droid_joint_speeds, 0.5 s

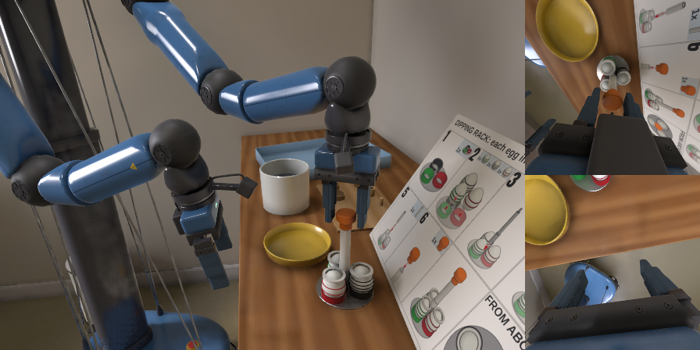R joints -22 18 94 5 -102 160, 533 -13 97, 13 14 -98, 69 -73 -1, 94. L joints -6 48 56 0 -103 111, 686 147 159, 0 0 -100, 97 25 0, 44. Torso joints 751. Base. Camera 934 -320 463, -63 67 -39, 75 66 -7

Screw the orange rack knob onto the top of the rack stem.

[0.00, 0.00, 0.00, 0.00, 0.00, 0.00, 0.00, 0.00, 0.01, -0.02, 0.01, 0.00, 1.69, 0.74, 0.000, 0.000, 0.000, 0.000]
